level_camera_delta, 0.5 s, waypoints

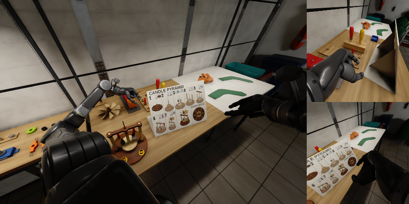R 291 270 279, -46 77 45, 70 0 71, 21, tips 15 21 124, 15 72 126, 6 44 75, -10 40 66, -21 39 59. L -117 443 556, 63 73 -28, -41 0 -91, 18, tips 15 -23 125, 15 -70 126, 6 -43 73, -10 -40 66, -21 -40 59. Base. Head 44 39. Camera 604, 0 64 77, 100 1 0

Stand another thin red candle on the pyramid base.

R501500500500500500501t500500500i500500500m500500500r500500500l500500500 L540524646500481500499t500500500i500500500m500500501r500500501l500500500 B500500500
